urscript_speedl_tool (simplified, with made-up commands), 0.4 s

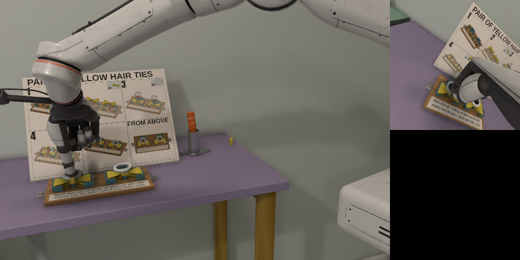R -309 334 817, 0 100 0, -24 0 97, 0, tips 20 58 176, 24 74 178, 10 63 92, -14 59 82, -31 58 74. Base. Camera 393, -1 29 96, 100 3 0

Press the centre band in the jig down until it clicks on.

speedl(in_tool([0.002, -0.003, 0.016, 0.00, 0.00, 0.00]), a=5)
rq_move(255)
set_thumb([0.000, 0.000, 0.000])
set_index([0.000, 0.000, 0.000])
set_middle([0.000, 0.001, -0.003])
set_ring([-0.002, 0.006, -0.006])
set_little([-0.003, 0.001, -0.001])
set_base([0.000, 0.000, 0.000])
